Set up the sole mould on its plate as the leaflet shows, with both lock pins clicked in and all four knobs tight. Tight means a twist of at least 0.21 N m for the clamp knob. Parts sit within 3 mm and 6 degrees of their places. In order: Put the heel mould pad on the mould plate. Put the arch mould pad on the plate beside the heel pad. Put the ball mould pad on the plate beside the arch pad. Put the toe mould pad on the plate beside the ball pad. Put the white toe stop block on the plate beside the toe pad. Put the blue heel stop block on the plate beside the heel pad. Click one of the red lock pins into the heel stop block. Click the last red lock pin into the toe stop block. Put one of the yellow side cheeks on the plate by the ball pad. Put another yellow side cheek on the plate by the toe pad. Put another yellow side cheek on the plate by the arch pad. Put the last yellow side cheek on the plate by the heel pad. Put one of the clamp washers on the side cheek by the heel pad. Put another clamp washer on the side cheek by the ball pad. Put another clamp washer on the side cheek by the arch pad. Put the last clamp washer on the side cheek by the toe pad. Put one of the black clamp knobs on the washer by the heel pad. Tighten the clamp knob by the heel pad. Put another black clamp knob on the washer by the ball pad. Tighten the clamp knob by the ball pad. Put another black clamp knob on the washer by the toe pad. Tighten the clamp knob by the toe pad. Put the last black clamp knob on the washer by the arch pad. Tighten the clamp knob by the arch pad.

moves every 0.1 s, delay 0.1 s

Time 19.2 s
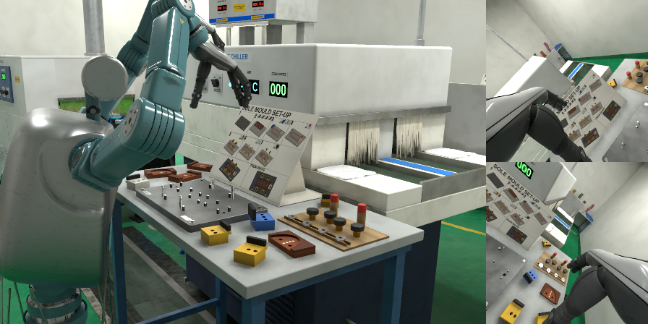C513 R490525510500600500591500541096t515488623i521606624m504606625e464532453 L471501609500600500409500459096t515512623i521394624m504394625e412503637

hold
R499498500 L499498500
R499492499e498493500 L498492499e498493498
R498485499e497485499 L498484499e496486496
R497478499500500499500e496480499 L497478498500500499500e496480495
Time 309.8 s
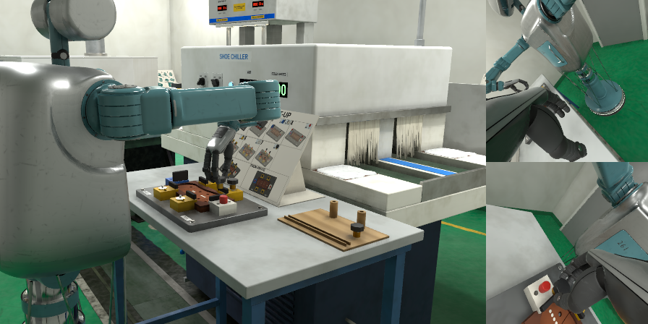C513 R483581554500600500455500411023t515527624i525566625m506565625e509521513 L376572644499600500459500591064t515493624i521413626m504414625e324530617

R459500505500466500500e474482531
R459501505500468500500e473487529
R464502504500478500500e478494522
R472504503500489501500e484501516
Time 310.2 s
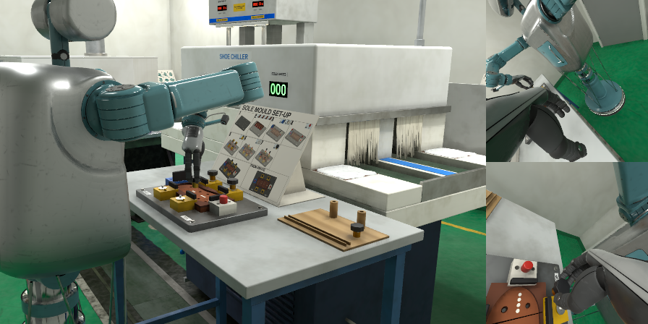C513 R466581555500600500501500400023t515527624i525566625m506565625e498516525 L376572645500600500459500591064t515493624i521413626m504414625e324530617

R483507502500496501500
R492508501
R497506500
R499504500
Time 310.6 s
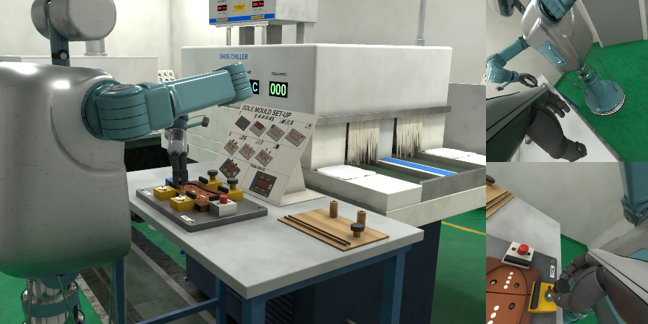C513 R459584556500600500508500400023t515527624i525566625m506565625e495517528 L376572644500600500459500591064t515493624i521413626m504414625e324530617

R500503500
hold
hold
hold
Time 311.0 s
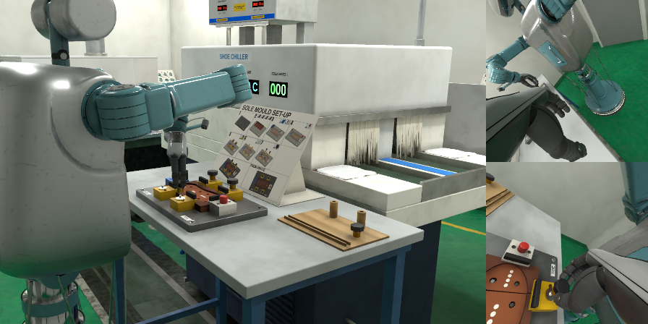C513 R459585556500600500507500400023t515527624i525566625m506565625e495518528 L376572644500600500459500591064t515493624i521413626m504414625e324530617

hold
R500502501
R500505502
R500506501
R500505500
R500504500
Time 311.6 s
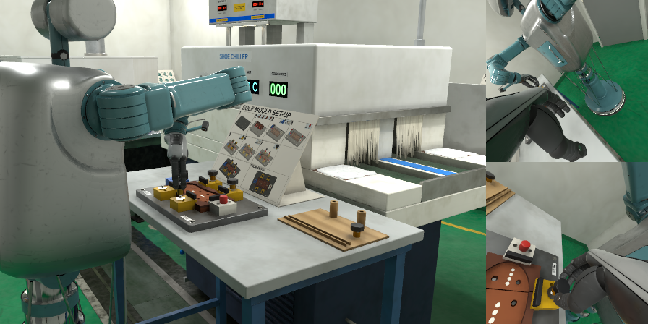C513 R459587556500600500507500400023t515527624i525566625m506565625e495519529 L376572645500600500459500591064t515493624i521413626m504414625e324530617

R500504500
R500503500
R500503500
hold
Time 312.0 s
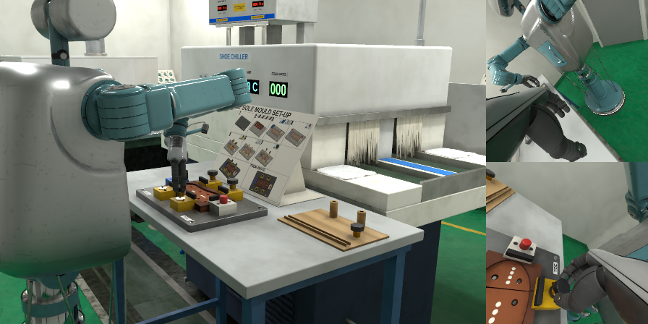C513 R459588556500600500507500400023t515528624i525566625m506566625e495520529 L376572644500600500459500591064t515493624i521413626m504414625e324530617

hold
R501501501501525500500e509501492
R501501501501549500500
R501501501500560500500e526504474
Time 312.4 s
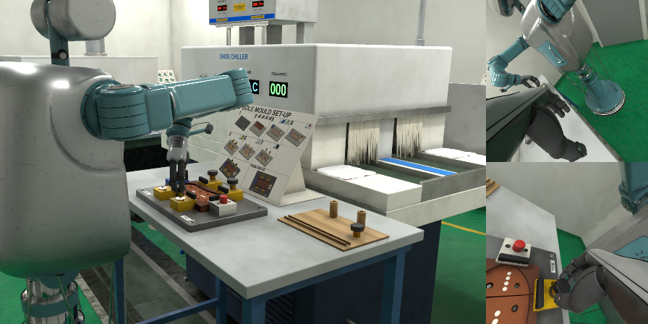C513 R459588556500600501474501404023t515528624i525566625m506566625e499521525 L376572644500600500459500591064t515493624i521413626m504414625e324530617

R501501501500562500500
R501501501500562500500e531500459
R502501500500562501500e529495455
R502501500500562501500t503519495i497489497m500492498
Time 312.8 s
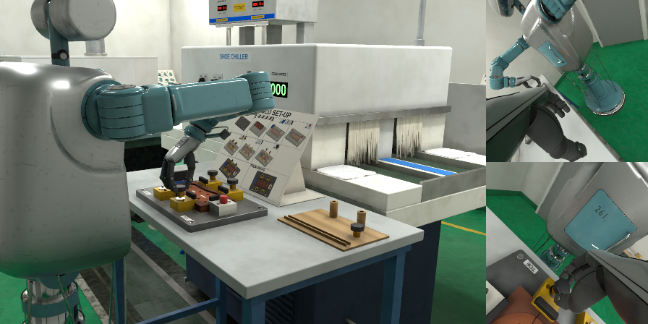C513 R460588556501600500409501460023t515528624i525566625m506566625e511520510 L376572644500600500459500591064t515493624i521413626m504414625e324530617

R502501500500562501500e520486453
R502501500500558500500
R501501500501554500500e504466471
R501501500501541501500
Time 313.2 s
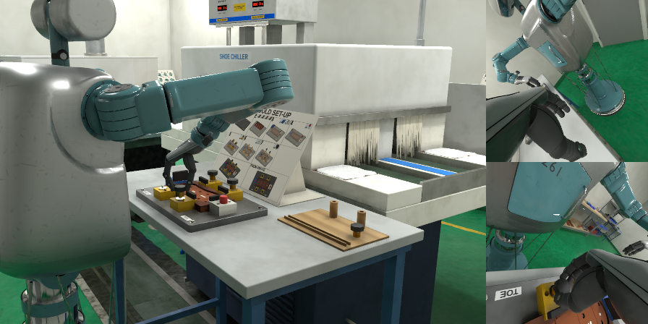C513 R460588556502600500409501541023t516528624i524567625m507566625e517511494 L376572644500600500459500591064t515493624i521413626m504414625e324530617

R501501500501524501500t502517495
R501501500500512501500i498489497m500493497
R500501500500508500500t502516495
R500501500500508500500e492482505
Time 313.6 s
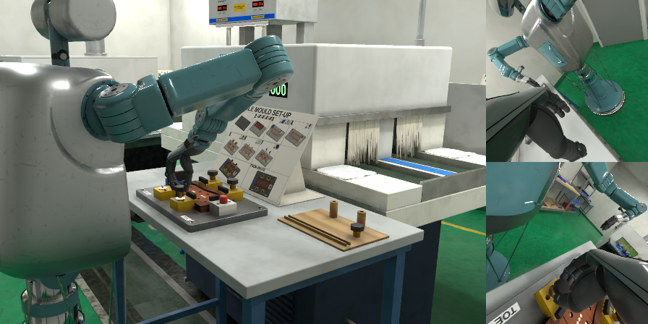C513 R460588556500600500422500563023t516528624i524567625m507566625e515503493 L376572644500600500459500591064t515493624i521413626m504414625e324530617

R500501500500508500500t501516495
R500501500500508500500t502518495
R500501501500508500500
R501501500499508500500t502519494m500492498
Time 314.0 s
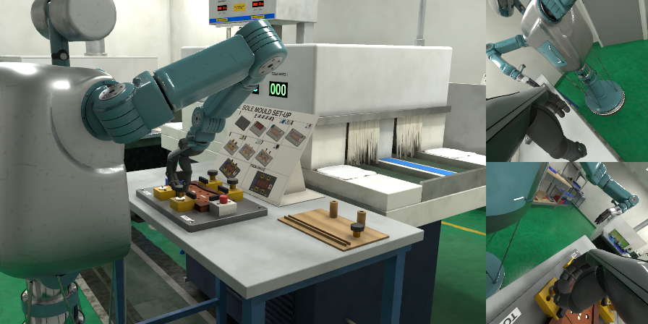C513 R460588556500600501430500572023t515527624i523566625m507565625e510494496 L376572644500600500459500591064t515493624i521413626m504414625e324530617

R500501498499508500500e488483507
R500501499499508500500e499499500
R500501500500508500500m499492497e511514492
R501501500500509500500
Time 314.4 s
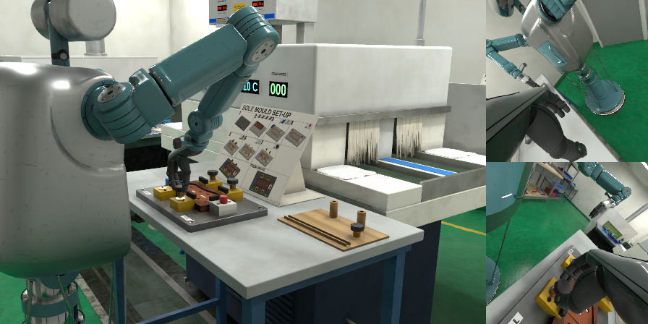C513 R460588556500600500439500579023t514527624i523566625m507566626e509492496 L376572645500600500459500591064t515493624i521413626m504414625e324530617

R501501500500509500500
R501501500500509500500
R500501499500518499500
R500502499499533499500
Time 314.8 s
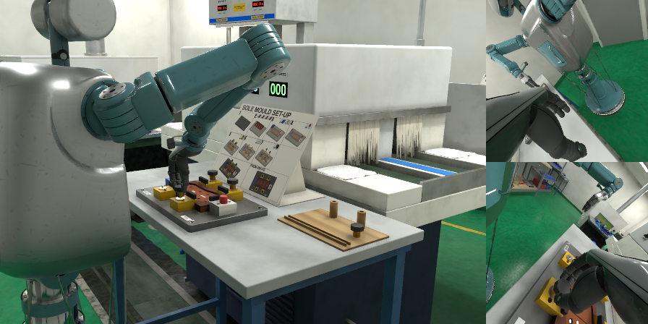C513 R460588556500600500453501589023t514528624i523566625m506566625e515502491 L376572645500600500459500591064t515493624i521413626m504414625e324530617

R501501500500545500500t503514496i499492498m500494498e509539505
R501501500500553500500t501505499i500497499m500498499e497527527
R500501500501555500500t500499500i500501500m500501500
R500500500501536500500t499499500
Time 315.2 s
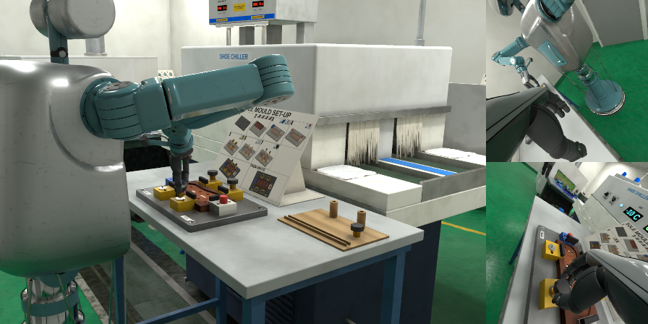C513 R460588556500600500523501597025t515526624i524567625m506566625e516515500 L376572644499600500459500591064t515493624i521413626m504414625e324530617

R500500500500514499500t500498500i499502500m500502500
R500500499500503499500t501499500i500503500m500503500
Rt501495500i500506500m500507500
Ri500506500
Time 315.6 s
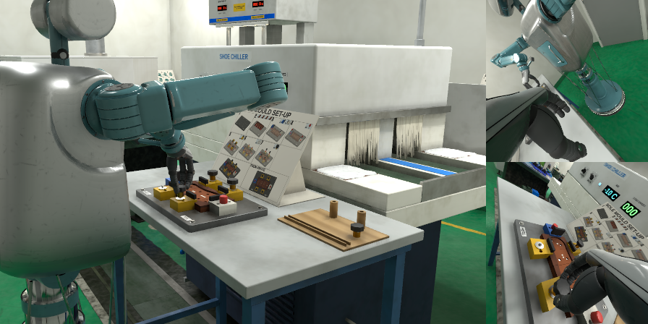C513 R460588556500600500536500593031t515524624i523570625m506570625e514516503 L376572644500600500459500591064t515493624i521413626m504414625e324530617

Ri500504500
Ri500501500
R500501500500487500500e506495487
R501501500499465500500
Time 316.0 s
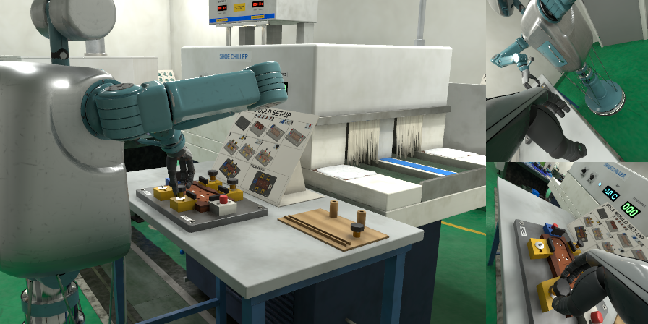C513 R460588556500600500529500596039t515520624i523574625m506574625e515515502 L376572645500600500459500591064t515493624i521413626m504414625e324530617

R501500500499451500500e511485460
R501499500500448501500e503475471 Le500496500
R500499500501453501500
R500499502501468501500
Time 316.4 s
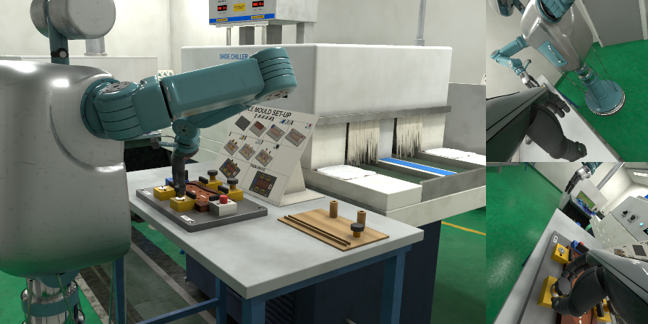C513 R460589555501600499460501592039t515520624i523574625m506574625e517506490 L376572644499600500459500591064t515493624i521413626m504414625e324529617

R500498503501482501500
R500500500500488501500
R500500499500489500500e483472514
R500500500499489500500e481472516
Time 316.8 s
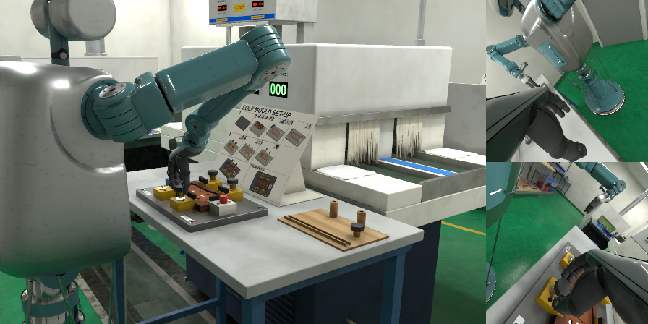C513 R460588556500600500440500580039t515520624i523574625m506574625e512496494 L377572644500600500459500591064t515493624i521413626m504414625e324530617

R500500501500489500500
R500500502501489500500
R500500500500489500500
R501500499500489500500
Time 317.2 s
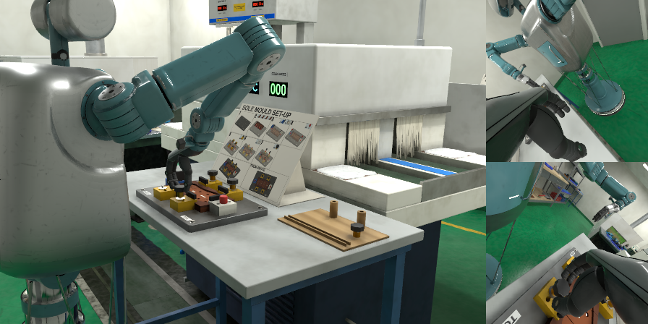C513 R460588556500600500428500570039t515520624i523574625m506574625e513498494 L377572644500600500459500591064t515493624i521413626m504414625e324530617

R501500500500488500500e514530490
R500500501500479500500
R500501500500467500500
R500500500500459500500
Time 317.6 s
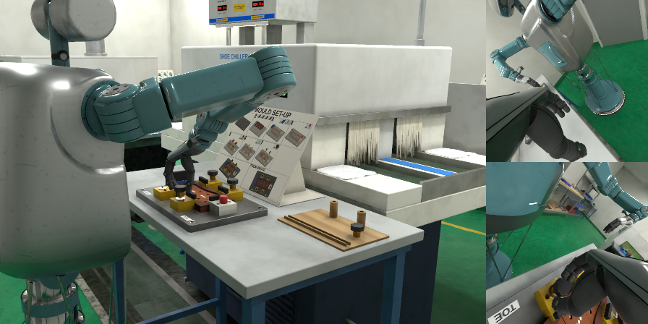C513 R460588556500600500410500544039t515520624i523574625m506574625e518513492 L376572644500600500459500591064t515493624i521413626m504414625e324530617

R500500501500452500500e494525529
R499500501500446500500
R499501500500443500500e481512544
R499501500500442499500
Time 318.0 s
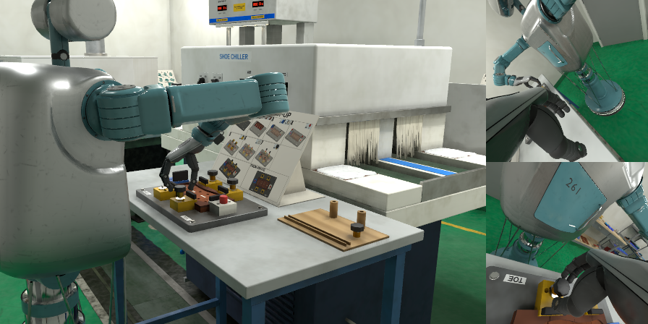C513 R460588556499600500404499471039t515520624i523574625m506574625e514522506 L376572645500600500459500591064t515493624i521413626m504414625e324530617

R499500500500442499500e473503544
R499501500500442499500e471499541
R500501501501442499500
R500500500501442498500e472495530
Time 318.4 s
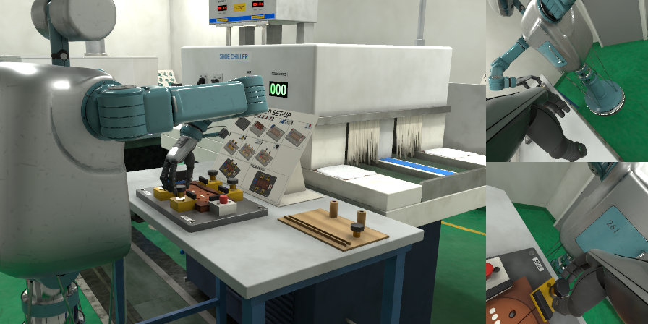C513 R459588556498600500458499409039t515520624i523574625m506574625e502523523 L376572645499600500459500591064t515493624i521413626m504414625e324530617

R500500500501442498500
R501501500501442498500t500503500i500497500m500497500e478490519
R501501500500442498500t500505500i500495500m500495500
R501500500500445499500e487487509
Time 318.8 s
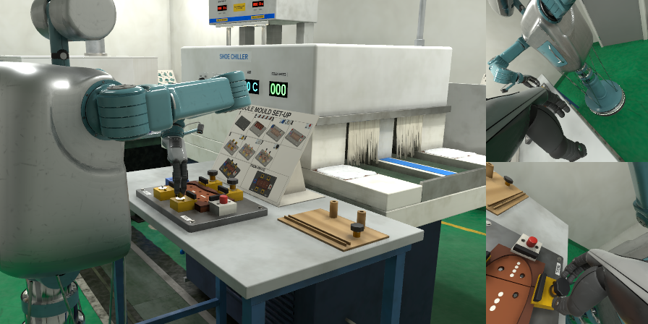C513 R459588556499600500540500408034t515522624i523572625m506572625e493520530 L376572645500600500459500591064t515493624i521413626m504414625e324530617

R500500500500463499500t500504500i500495500m500495500
R500500499500483499500t500504500i500495500m500495500
R500500500501497500500i500495500
R500500501501508500500t500499500i500499500m500499500
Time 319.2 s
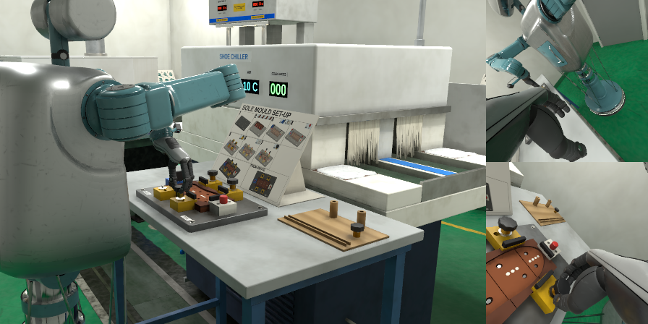C513 R459588556500600500569500427026t515526624i524567626m506567626e491518531 L377572644500600500459500591064t515493624i521413626m504414625e324530617

R500500501500529500500t501506499i500496499m500497499
R500500501500549500500t502514496i499493498m500493497
R500500501500559500500t502519494i499490497m500490496e515508488
R501500501500561500500t502517495
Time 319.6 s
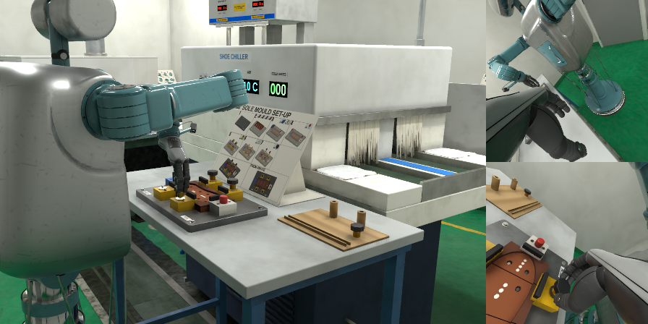C513 R459588556500600500515500401024t515528624i524567626m506567625e495522529 L377572645500600500459500591064t515493624i521413626m504414625e324530617

R501500501500561500500t502518495i498489497m500490496e524505477
R501500500500561501500
R501500500501561501500e530500465
R501500500500561500500
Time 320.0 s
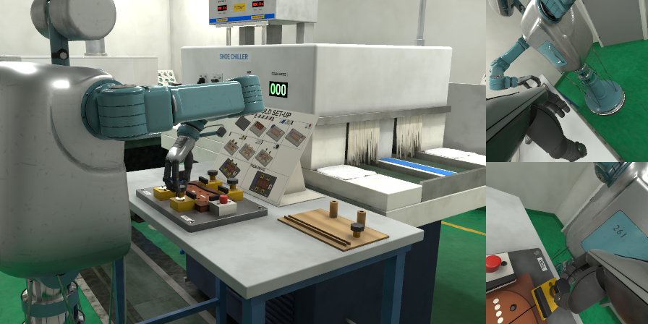C513 R460588556500600500432500427023t515528624i524567625m507566625e506523518 L377572644500600500459500591064t515493624i521413626m504414625e324530617

R501500501500561500500e528495455
R501500500501561500500
R501500500501561500500e520485452
R501500500501558500500
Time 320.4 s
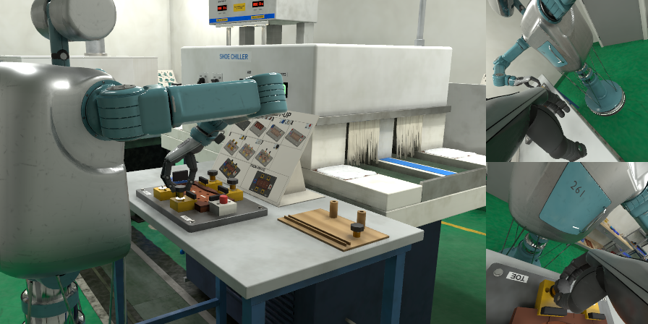C513 R460588556501600500400501507023t515528624i524567625m507566625e517520499 L376572644500600500459500591064t515493624i521413626m504414625e324530617

R501499500501545501500
R501499500501531501500e500476485
R501500501501524500500
R500500501501523499500e491465501
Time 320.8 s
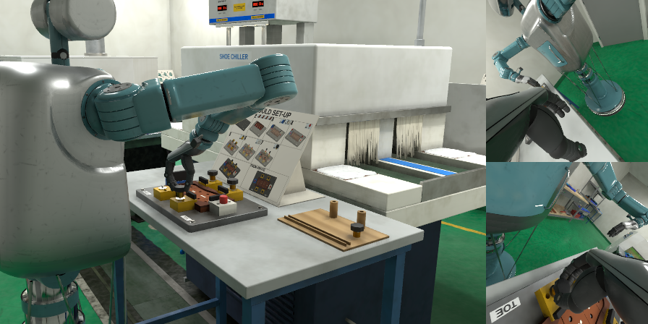C513 R460588556500600500418500557023t516528624i524567625m507566625e517509491 L376572644500600500459500591064t515493624i521413626m504414625e324529617

R500500501501523499500e482454510
R501499500500520500500
R500499499500516500500e492483503
R500500499500514500500
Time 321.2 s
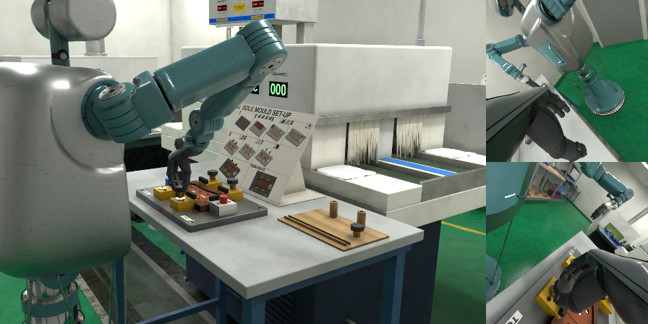C513 R460588556500600500438500579023t516528624i524566625m507566625e512496494 L376572645500600500459500591064t515493624i521413626m504414625e324529617

R500500500500515500500
R500499500500515500500e515530486
R500499500500515500500e513530488
R501499500500515500500e509528492 Le500501500
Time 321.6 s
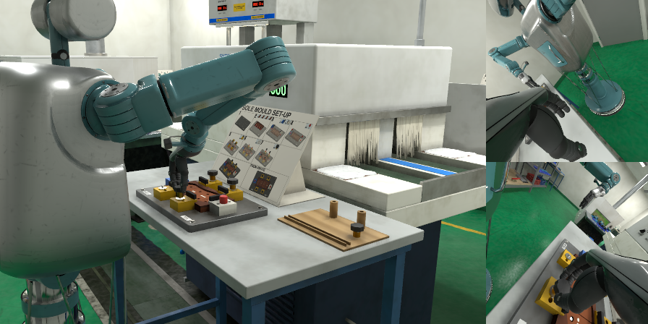C513 R460588556500600499457501590023t515528624i524566625m507566625e518508489 L376572645500600500459500591064t515493624i521413626m504414625e324530617

R500499500500515500500
R500500500500525499500e503524505
R500500500500541499500
R500500500501553500500t500510498i499494499m500495499e492520537
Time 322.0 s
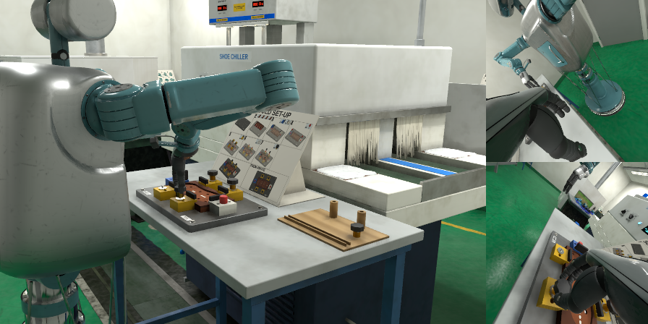C513 R460588556501600499494501600023t515528624i524566625m507566625e519518492 L376572644500600500459500591064t515493624i521413626m504414625e324530617

R500500500501559500500t500501500i500499500m500499500
R500499500500550500500t500499500i500501500m500501500
R500499500500527499500t501499500i500502500m500502500
R500500499t501499500i500503500m500502500
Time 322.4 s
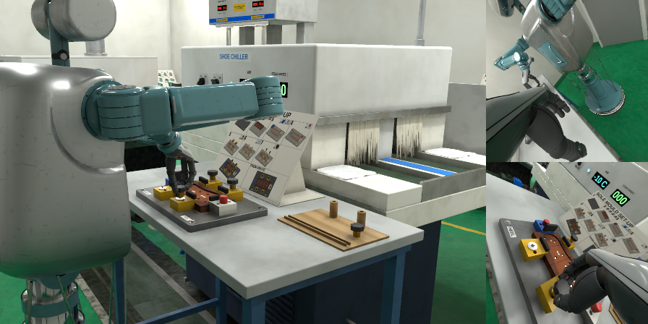C513 R460588556500600500556500583027t514524625i524567626m507567625e512524509 L376572645500600500459500591064t515493624i521413626m504414625e324530617

Rt501499500i500503500m500503500
Rt501495500i500506500m500506500
Rt500495500
hold
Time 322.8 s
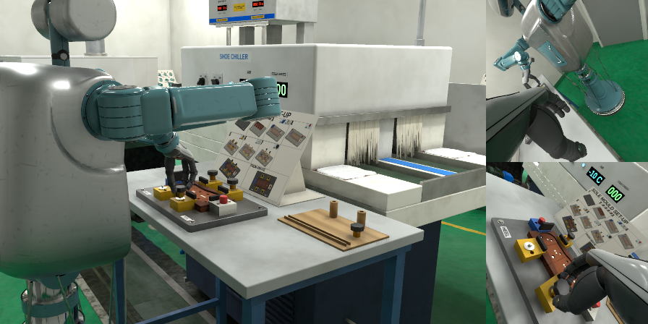C513 R460588556500600500557500582036t515521625i524573626m507572625e512524509 L376572645500600500459500591064t515493624i521413626m504414625e324530617

R500501500
hold
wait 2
R500500500500476500500e513490475
R501501500499451500500
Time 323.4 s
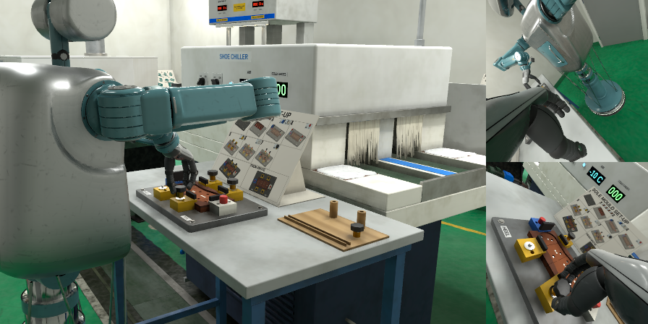C513 R459589556500600500554500584039t515520625i524574626m507574625e514522506 L376572645500600500459500591064t515493624i521413626m504414625e324530617

R502500499500442500500e520483444
R501500500500443501500
R500498501501454501500
R500498502501467501500e498477491
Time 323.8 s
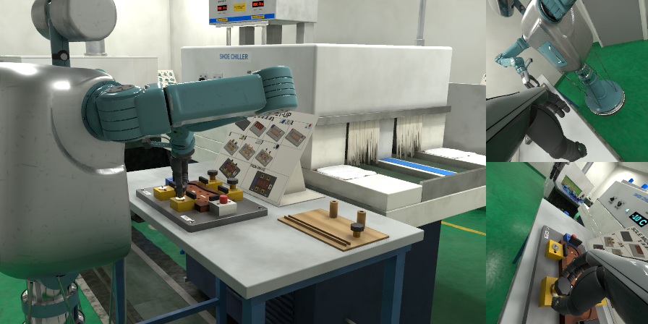C513 R460589555501600499477502597039t515520625i524574626m507574625e519515489 L377572644500600500459500591064t515493624i521413626m504414625e324530617

R500499501500474501500e493472502 Le501502500
R500499501500476501500
R501499501500477501500
R501501501500477500500e498497505
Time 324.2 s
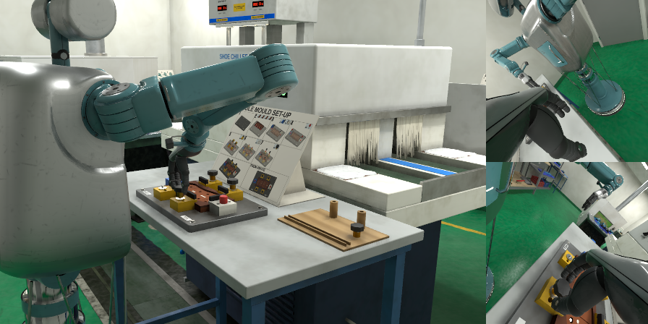C513 R460588556500600499442501581039t515520625i524574626m507574625e516504491 L376572645500600500459500591064t515493624i521413626m504414625e324531617

R501500502501476500500
R500500500500474500500
R500500499500473500500
R499500500500472500500
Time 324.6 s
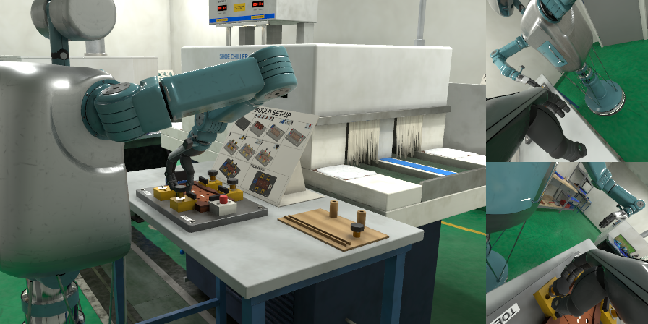C513 R460588556501600500417501556039t515520625i524574626m507574625e518513491 L377572644500600500459500591064t515493624i521413626m504414625e324531617

R500500500500461500500e498524519
R500500500500448500500 Le499496500
R499500501500440500500
R498500501500438500500e478511548
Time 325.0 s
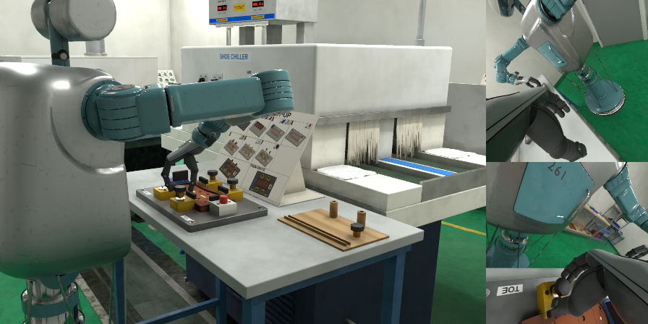C513 R460588556500600500400500496039t515520625i524574626m507574625e515523503 L376572644499600500459500591064t515493624i521413626m504414625e324530617

R498501501500438500500
R499501500500439499500e470501545
R500501500500439499500
R500500500501439498500e469494536
